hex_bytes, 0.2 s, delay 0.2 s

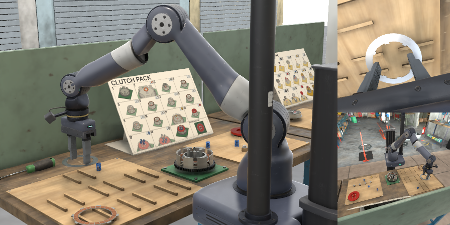R -276 463 1381, -1 100 1, -74 -1 68, 55. Base. Camera 1422, 0 23 97, 100 2 0

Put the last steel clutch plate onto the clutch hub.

5F37017FD8097FE80878F800800800
